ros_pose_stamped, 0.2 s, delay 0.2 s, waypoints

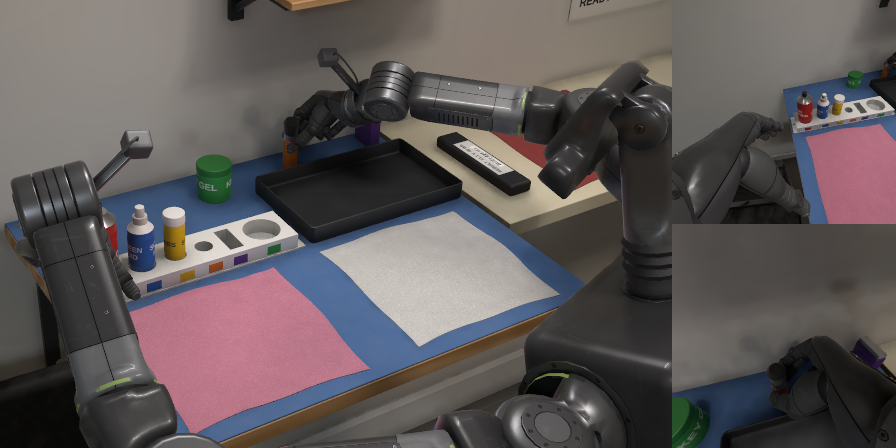R 814 -277 58, 47 44 -77, 68 -73 0, 21, tips 15 27 125, 24 63 125, 7 64 125, -10 40 66, -22 39 60. L 602 294 191, -6 -45 -89, -99 12 0, 96, tips 15 12 123, 21 -106 124, 4 -106 125, -13 -107 122, -28 -104 102. Base. Camera -199 911 880, 52 -67 -53, -77 -64 5
right_pose: {position: {x: 0.8145, y: -0.2770, z: 0.0578}, orientation: {x: -0.875, y: -0.345, z: -0.317, w: 0.124}}
right_gripper: {position: 0.0210}
right_thumb: {thumb_x: 0.0153, thumb_y: 0.0275, thumb_z: 0.1248}
right_index: {index_x: 0.0238, index_y: 0.0631, index_z: 0.1254}
right_middle: {middle_x: 0.0065, middle_y: 0.0639, middle_z: 0.1254}
right_ring: {ring_x: -0.0098, ring_y: 0.0402, ring_z: 0.0663}
right_little: {little_x: -0.0215, little_y: 0.0394, little_z: 0.0597}
left_pose: {position: {x: 0.6016, y: 0.2944, z: 0.1912}, orientation: {x: 0.646, y: -0.727, z: 0.152, w: 0.175}}
left_gripper: {position: 0.0960}
left_thumb: {thumb_x: 0.0151, thumb_y: 0.0120, thumb_z: 0.1231}
left_index: {index_x: 0.0211, index_y: -0.1057, index_z: 0.1242}
left_middle: {middle_x: 0.0040, middle_y: -0.1062, middle_z: 0.1253}
left_ring: {ring_x: -0.0125, ring_y: -0.1069, ring_z: 0.1215}
left_little: {little_x: -0.0281, little_y: -0.1044, little_z: 0.1022}
base: {forward: 0.0000, left: 0.0000, turn_left: 0.000}

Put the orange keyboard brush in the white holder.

right_pose: {position: {x: 0.8111, y: -0.2738, z: 0.0804}, orientation: {x: -0.875, y: -0.344, z: -0.317, w: 0.125}}
right_gripper: {position: 0.0021}
right_thumb: {thumb_x: 0.0163, thumb_y: 0.0468, thumb_z: 0.1187}
right_index: {index_x: 0.0227, index_y: 0.0567, index_z: 0.1225}
right_middle: {middle_x: 0.0056, middle_y: 0.0541, middle_z: 0.1213}
right_ring: {ring_x: -0.0098, ring_y: 0.0402, ring_z: 0.0633}
right_little: {little_x: -0.0203, little_y: 0.0394, little_z: 0.0562}
left_pose: {position: {x: 0.6018, y: 0.2940, z: 0.1912}, orientation: {x: 0.646, y: -0.727, z: 0.152, w: 0.175}}
base: {forward: 0.0005, left: -0.0005, turn_left: 0.000}
